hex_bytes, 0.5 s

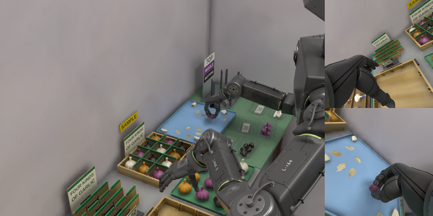R 192 982 1562, -3 100 3, -81 -4 58, 12, tips 12 25 104, 20 50 105, 6 50 105, -8 34 51, -18 34 46. L 30 835 933, 0 100 0, 98 0 -22, 81, tips 13 10 103, 18 -89 104, 3 -90 105, -11 -90 102, -24 -88 86. Base. Camera 1033, -1 52 86, 100 3 0

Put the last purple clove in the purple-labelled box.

59E2AB7D483680E612FFF800800800800800800800800800800800800800800800800800800800800800000800800800800800800800800800800800800800800800800800800
